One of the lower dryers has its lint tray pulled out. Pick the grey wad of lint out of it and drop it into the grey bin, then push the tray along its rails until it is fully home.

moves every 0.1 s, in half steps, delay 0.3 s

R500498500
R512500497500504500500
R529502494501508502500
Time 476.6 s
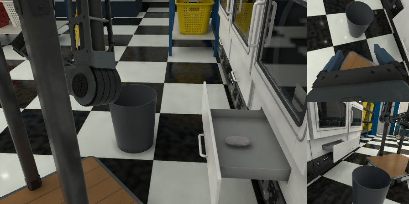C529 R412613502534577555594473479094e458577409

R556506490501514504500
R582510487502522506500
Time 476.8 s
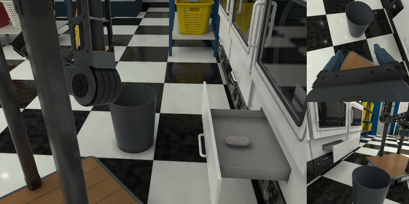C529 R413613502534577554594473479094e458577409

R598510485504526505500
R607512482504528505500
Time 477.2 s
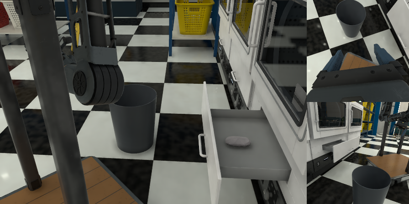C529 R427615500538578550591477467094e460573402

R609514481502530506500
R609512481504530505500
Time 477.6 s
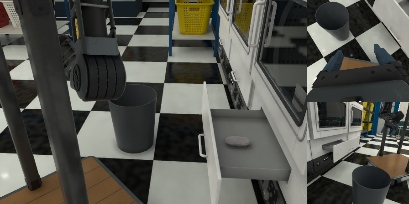C529 R451619496545579543583482447094e464564392

R609512481502528506500e520486490
R607512482504530505500e522490496
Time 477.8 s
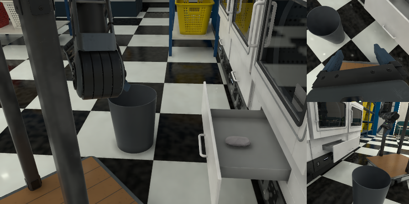C529 R462620494548579538577484438094e464561389

R607514482504530505500e510496499
R609514480502530506500e501502502
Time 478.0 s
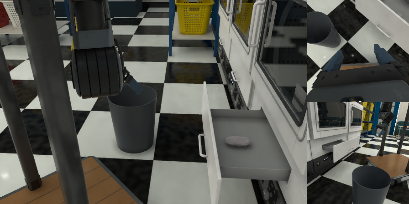C529 R474622492549580534570486430094e464559387

R607512480502530508500e509506508
R607512480502530508500e522506512
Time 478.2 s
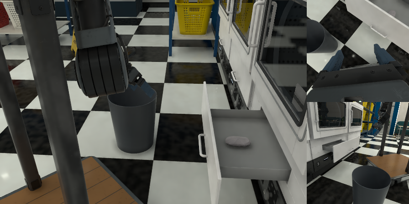C529 R486624490551581529562489422094e467558386

R607512482502528506500
R607512482502528506500
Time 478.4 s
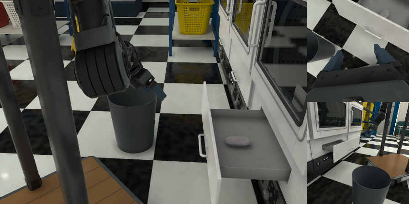C529 R498626488552582524553491416094e467558386

R605512481504530505500
R605512483504530505500
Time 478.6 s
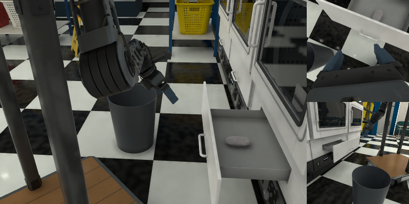C529 R510627486552584519544493410094e469559388

R605514483502528506500
R603518483502528506500
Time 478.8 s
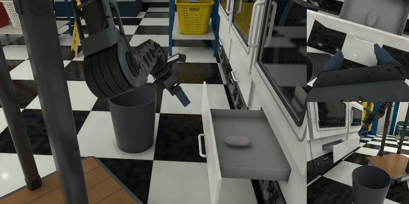C529 R522629484551585514534495406094e471560390

R603524481501528504500
R601528482501526504500
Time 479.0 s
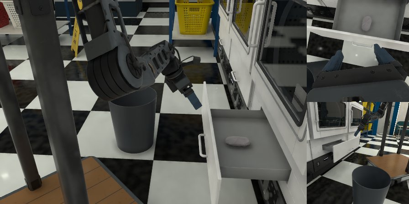C529 R533631483551586510523497403094e472563393

R597536483501524504500
R593544484503522503500
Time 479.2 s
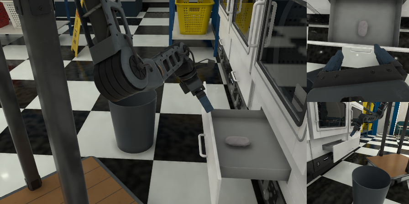C529 R545634481549587505513498401094e475566398

R584554487503518503500
R571562488501514502500
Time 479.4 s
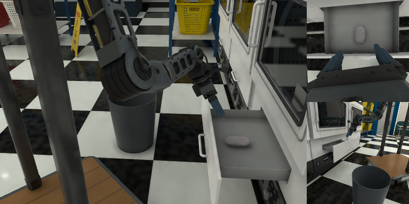C529 R556637479548588501503499400094e478569403

R552558493500508500500
R530544496
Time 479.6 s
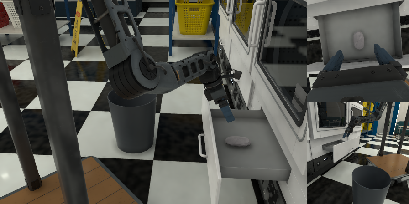C529 R566643477546589498495500400094e481571409

R514524498499500498500
R504508499
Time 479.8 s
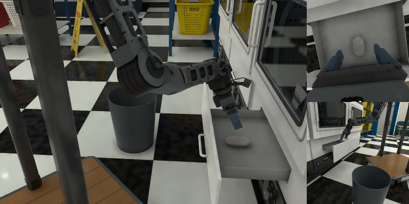C529 R573650476544589496490500400094e486572415

hold
hold
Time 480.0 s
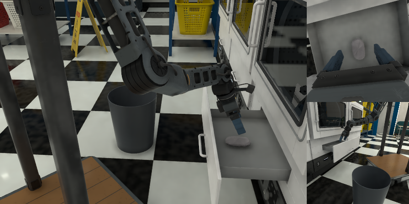C529 R576654476545589496490500401094e488573419

hold
hold
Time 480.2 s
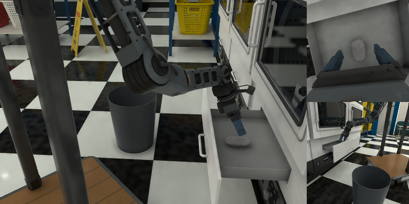C529 R576655476545589495490500401094e489573419

hold
R498494501
hold
R500494500
hold
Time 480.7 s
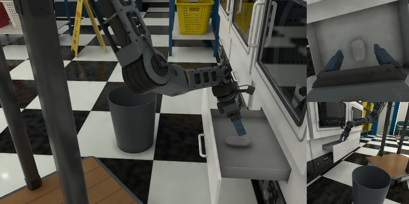C529 R576655476545589495490500401094e489573419

hold
R500512500
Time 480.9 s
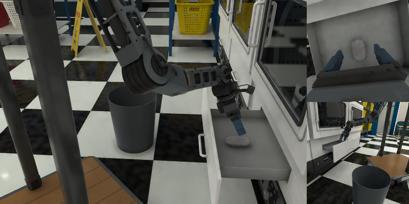C529 R576655476545589495490500401094e488573419

R502530501500496500500
R503544503500494500500
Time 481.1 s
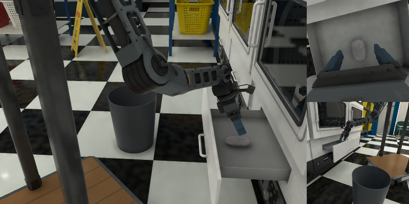C529 R576655476545589495490500401094e489573419

R505552503500494500500e506508529
R505552503
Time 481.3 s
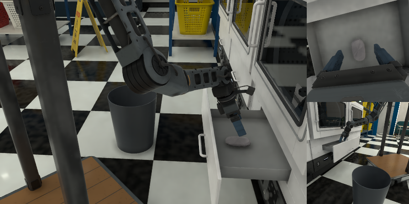C529 R577657476545589496490500400094e489573420

R504546501
R504536499
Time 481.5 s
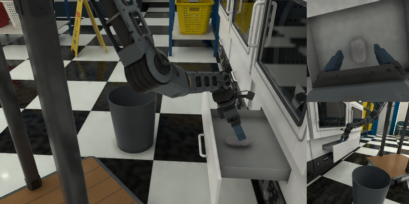C529 R577662476545589497493500400094e490573422

R504528499
R502514499
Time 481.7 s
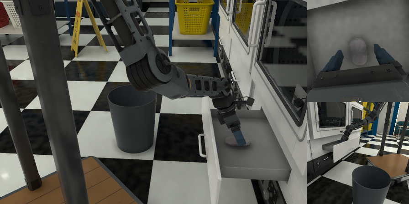C529 R578668477545589497494500400094e491574425

hold
hold
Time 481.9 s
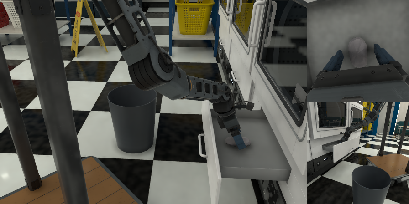C529 R578672477545589497494500400094e492574428

R500496500500500500460
R500496500500500500460
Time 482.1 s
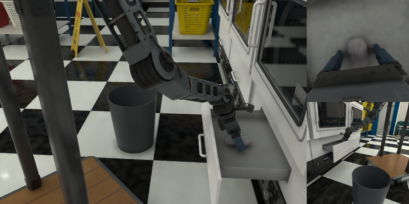C529 R579674477545589497494500400094e493574429

R500496500500500500460
R498496501500500500460
R498496499499500498460
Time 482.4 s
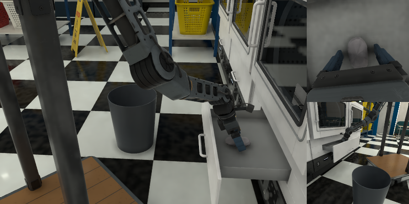C529 R579674477545589497494500400094e493574429

R499498498499500498465
R500498500
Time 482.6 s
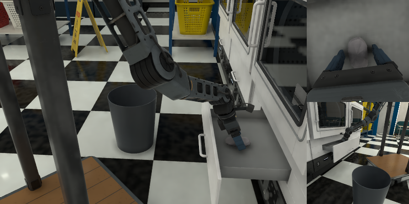C529 R579674477545589497494500400079e493574429

hold
hold
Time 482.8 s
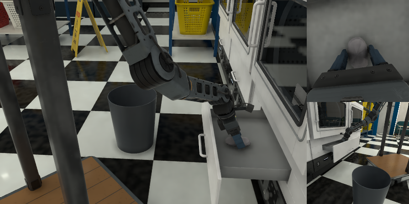C529 R579674477546589497494500400061e493575429

R500496500500500500497
R498494501
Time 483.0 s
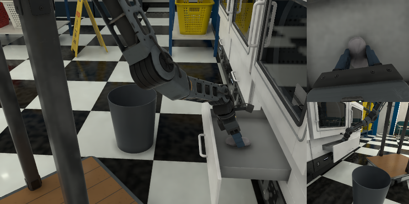C529 R579674477546589497494500400044e493575429

R496480499
R494462500
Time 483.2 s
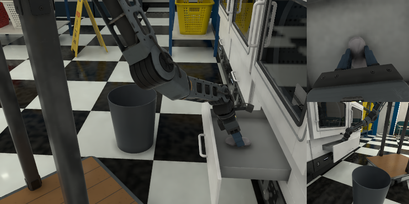C529 R579674477546589497494500400039e493575429

R496466499
hold
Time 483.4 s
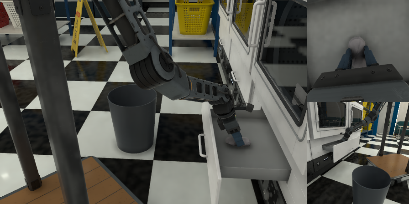C529 R579673477545589497494500400039e493575429

hold
R496482501
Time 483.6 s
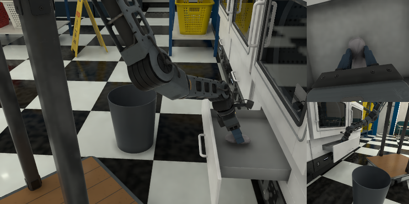C529 R578669477546589497494500400039e491574427

R492462500
R490440503
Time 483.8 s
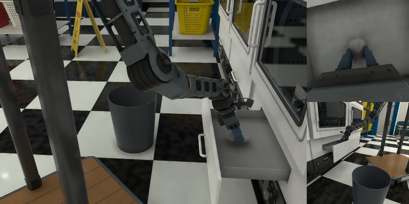C529 R578669477546589497494500400039e491574426

R488424508501498498500
R483412515500494494500e481494464
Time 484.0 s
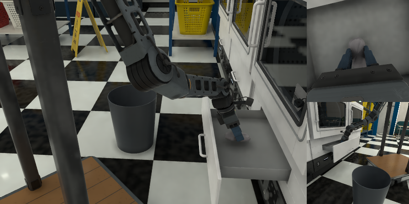C529 R577666477546589497494500400039e491574425

R483408521499492490500
R485412527501490487500
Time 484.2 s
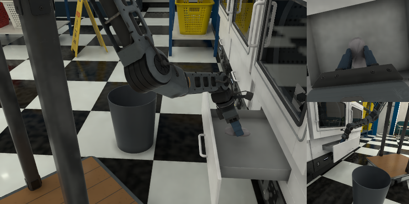C529 R576659477546589497494500400039e490573422

R488422530500490485500
R491442526499492488500
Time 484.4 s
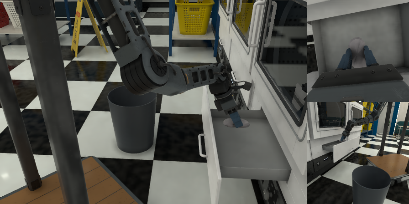C529 R574650479548588498496500400039e488572417

R493462519500494492500
R496480509501496496500
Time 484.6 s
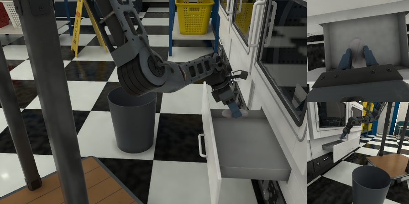C529 R573641482553585500500500400039e486571414

hold
hold
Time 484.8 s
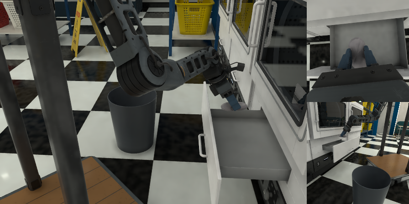C529 R572636484556583501503500400039e486571413

R500496500
R497496503
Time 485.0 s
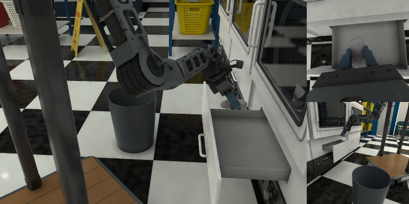C529 R571635485557582502504500400039e486571412

R485496515499496498500
R471496529499492498500
R453496547500486500500e488508508
R436496566502482499500
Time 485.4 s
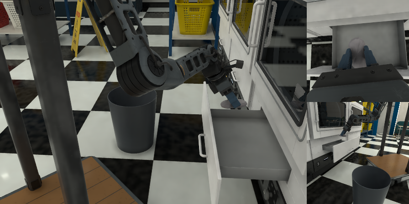C529 R571634485557582502504500400039e486571412

R426494577502480499500
R422494578500478500500
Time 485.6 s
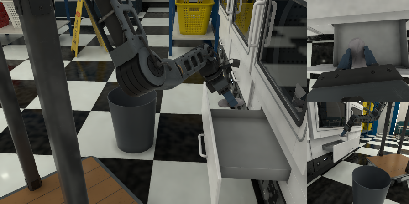C529 R568634488558582504507500400039e485571412

R420496579500478500500
R419496581499478498500
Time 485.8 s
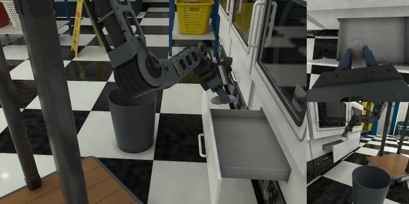C529 R562634495557582508514500401039e484572414

R420494583501478498500
R421494581502478499500
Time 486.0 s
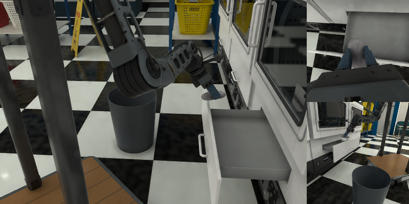C529 R553634504556582513522500402039e483573415

R419496581500478500500
R419496581500478500500
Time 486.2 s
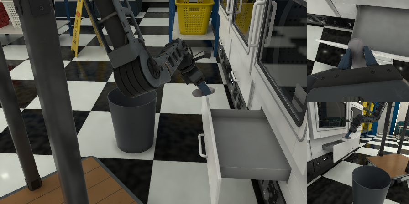C529 R545634513556581517530500405039e483575418

R419496581500478500500
R420494579502478499500
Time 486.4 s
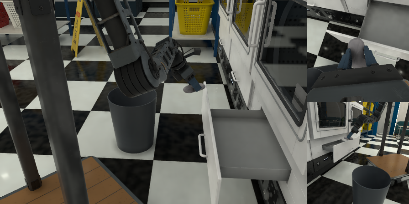C529 R536634522554581522537500407039e483576422

R419496579502478499500
R419496579502478499500
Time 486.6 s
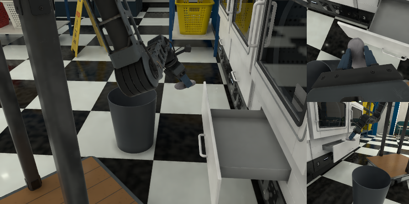C529 R527633531552581526545500411039e482578427

R419494579500478500500
R419494579500478500500e473518558
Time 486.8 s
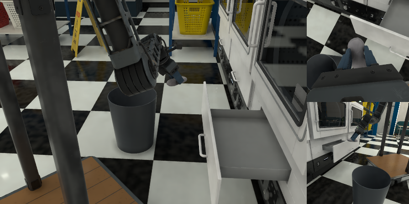C529 R519633539550581531552500415039e481580432

R419494579502478499500
R419494579502478499500
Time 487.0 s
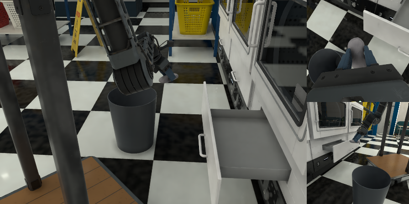C529 R510633548548581535559500419039e478583438

R419494579502478499500
R419496579502478499500
